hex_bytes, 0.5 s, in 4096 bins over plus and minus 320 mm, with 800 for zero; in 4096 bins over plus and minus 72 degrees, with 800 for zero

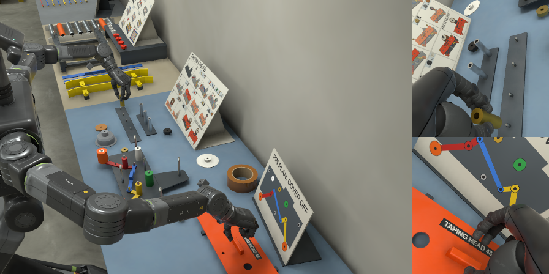R 108 989 916, 0 100 0, 93 0 38, 38, tips 15 20 124, 24 73 125, 6 73 125, -10 40 66, -21 39 60. L -388 957 1737, 0 100 0, -84 0 55, 12, tips 15 -31 124, 24 -55 126, 6 -60 125, -9 -40 58, -21 -40 53. Base. Camera 1063, 0 56 83, 100 -1 0

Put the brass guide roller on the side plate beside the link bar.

8007FE7FF80080080098B8008008008008008008008008008008008008008008009666196608037F69A8FFF8067EC7F37FC8137FF7FD80B7F97FA7F67F77FD7F77F9800800800
